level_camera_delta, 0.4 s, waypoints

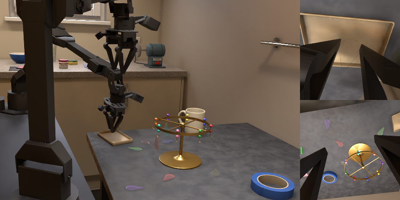R -78 124 886, 2 100 3, -42 -2 91, 66. L -124 394 1163, -3 100 1, -41 -2 91, 27. Camera 436, 1 23 97, 100 -5 0

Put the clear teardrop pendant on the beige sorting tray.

R500500500 L499505500500500501499
